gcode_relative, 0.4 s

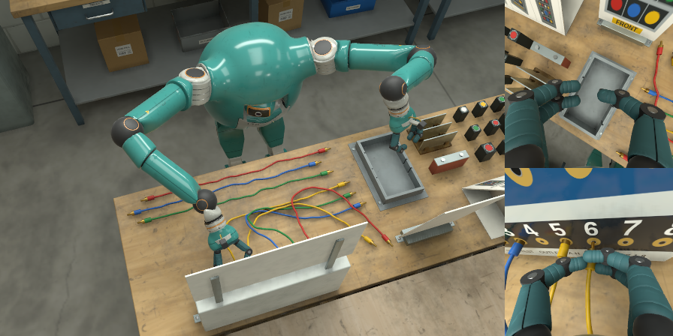R 699 -270 974, 79 19 -58, 14 -98 -12, 1, tips 0 -11 130, 12 1 127, -12 15 132. L 510 345 1093, 35 31 -89, 42 -89 -15, 22, tips 0 20 130, 12 -19 131, -12 -19 131. Base. Camera 1146 -378 2390, -47 16 -87, 31 95 0

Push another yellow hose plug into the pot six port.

T1 G91 G1 X4.9 Y-0.3 Z-0.3 A0.0 B0.0 C0.0 S0.0
T1 M100 (thumb) 0.0 1.8 -0.6
T1 M100 (index) 0.0 -2.2 -0.5
T1 M100 (middle) 0.0 -2.2 -1.8
T2 G91 G1 X0.0 Y0.0 Z0.0 A0.0 B0.0 C0.0 S22.3
